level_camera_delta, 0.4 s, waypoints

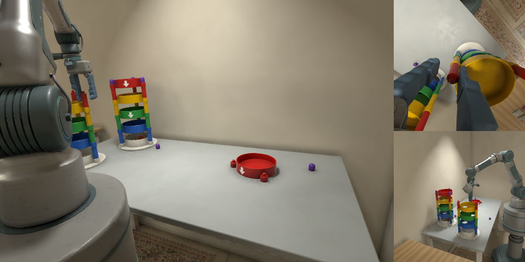R -492 94 918, 1 100 0, -100 1 2, 42. Base. Camera 397, -2 28 96, 100 6 0

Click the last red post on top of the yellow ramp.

R506445497499502500500 B500500500
